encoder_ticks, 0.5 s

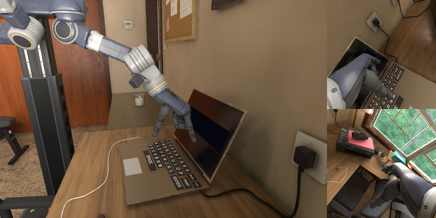R joints -72 90 45 77 -78 -97 0, 490 77 466, 0 0 -100, 100 0 0, 96, tips 15 -12 123, 21 106 124, 4 106 125, -13 107 122, -28 104 102. L joints -106 -66 98 77 34 -79 70, 495 543 155, -3 -5 -100, -41 -91 5, 71, tips 15 12 123, 16 -104 124, 6 -44 74, -10 -40 66, -22 -39 60. Torso joints 615. Camera 1009 409 403, -94 19 -30, 20 98 -2
1231,3077,2559,2921,1165,948,2047,96,15,-12,123,21,106,124,4,106,125,-13,107,122,-28,104,102,837,1291,3160,2922,2431,1151,2839,71,15,12,123,16,-104,124,6,-44,74,-10,-40,66,-22,-39,60,615

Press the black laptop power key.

1232,3079,2559,2919,1164,947,2047,96,15,-12,123,21,106,124,4,106,125,-13,107,122,-28,104,102,839,1327,3169,2902,2415,1195,2849,71,15,12,123,15,-105,124,6,-44,74,-10,-40,66,-21,-39,60,614
